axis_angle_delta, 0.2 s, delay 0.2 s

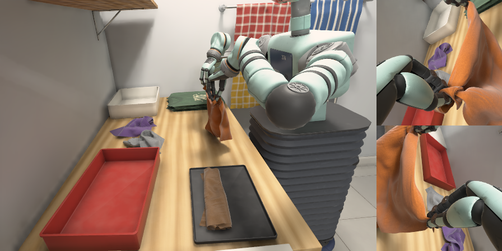R 387 -120 1005, 12 0 -99, 68 73 8, 0, tips 13 35 106, 19 43 106, 2 40 106. L 388 88 1006, 11 0 -99, -70 70 -8, 0, tips 12 -32 105, 19 -42 105, 5 -41 106. Base. Camera 522 838 1258, -4 -90 -43, -100 7 -5

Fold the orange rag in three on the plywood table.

right position: 1.1 -0.1 -4.7; rotation: -0.41 0.90 0.16 1.6; thumb: 0.3 3.3 -1.6; index: -0.4 -2.1 -1.1; middle: 0.2 -1.1 -0.7
left position: 1.1 0.0 -4.8; rotation: 0.15 0.99 0.01 1.0; thumb: 0.3 -2.9 -1.4; index: -0.3 1.7 -0.9; middle: -0.1 1.0 -0.5
base: 0.0 0.0 0.0
